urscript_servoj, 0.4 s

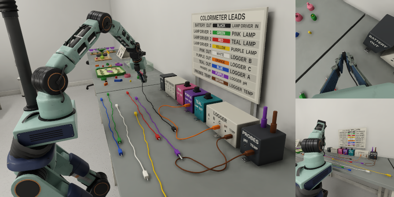R joints -33 50 16 74 -9 26 -10, 558 527 863, 29 43 -86, 83 -55 1, 13. Torso joints 283. Base. Camera 160 -967 1266, 25 91 -33, 95 -29 -7
servoj([-0.5776, 0.8752, 0.2735, 1.2982, -0.1564, 0.4624, -0.1706])
rq_move(232)
set_torso([0.283])
set_base([0.000, 0.000, 0.0000])

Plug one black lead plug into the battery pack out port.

servoj([-0.7835, 0.8578, 0.0012, 1.2841, -0.1433, 0.4640, 0.2145])
rq_move(255)
set_base([0.000, 0.000, -0.0002])
